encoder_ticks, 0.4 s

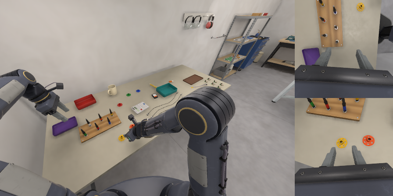R joints -52 38 -21 123 -60 -13 47, 406 88 108, 38 54 -75, 76 -64 -7, 42. L joints 13 13 -10 75 -3 86 -90, 437 399 289, 6 -22 -97, -92 -38 3, 66. Torso joints 531. Base. Camera 56 -5 703, 75 -7 -65, -9 -100 0
1461,2478,1804,3446,1370,1903,2579,42,2192,2193,1934,2901,2009,3029,1020,66,531,0,0,2048

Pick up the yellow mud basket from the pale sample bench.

1399,2609,1697,3448,1510,1674,2394,42,2271,2244,1930,2810,2042,3081,822,66,531,0,0,2048
